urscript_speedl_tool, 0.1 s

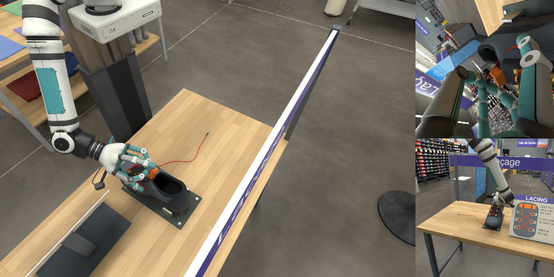R -185 648 365, 90 40 -19, 19 5 98, 2, tips 0 -8 133, 89 -29 145, 4 8 135, -8 5 133, -89 -29 145. Base. Camera 849, 0 80 61, 100 0 0

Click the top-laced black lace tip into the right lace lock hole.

speedl(in_tool([0.000, 0.000, 0.000, 0.00, 0.00, 0.00]), a=5)
rq_move(255)
set_thumb([0.000, 0.000, 0.000])
set_index([0.000, 0.000, 0.000])
set_middle([0.000, 0.000, 0.000])
set_ring([0.000, 0.000, 0.000])
set_little([0.000, 0.000, 0.000])
set_base([0.000, 0.000, 0.00])
